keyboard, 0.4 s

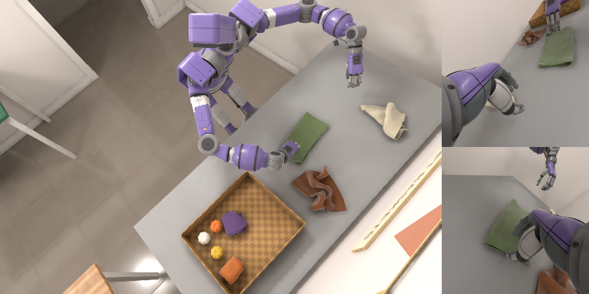R 91 1267 539, 9 99 10, 64 -14 76, 41, tips 15 19 124, 21 75 125, 4 75 125, -13 76 122. L 413 1179 862, 0 100 -9, -1 9 100, 41, tips 15 -19 124, 21 -75 125, 4 -75 125, -13 -75 121. Base. Camera 1311, -17 89 42, 98 19 0

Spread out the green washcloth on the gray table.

R> d3 f19 s5 q1 x3 thumb 0 4 0 middle 0 -1 0 ring 0 -2 0
